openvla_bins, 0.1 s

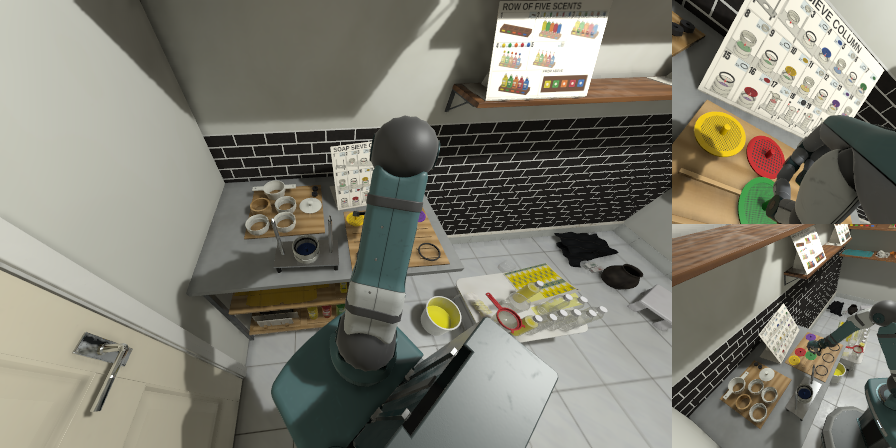R 162 -13 924, 1 62 78, 24 -76 60, 0, tips 18 40 106, 19 52 108, 7 44 74. Base. Head -39 49. Camera 1598, 0 -66 -75

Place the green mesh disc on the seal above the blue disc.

130 127 128 128 129 129 0 128 128 128 128 128 128 128 128 128 128 128 128 128 128
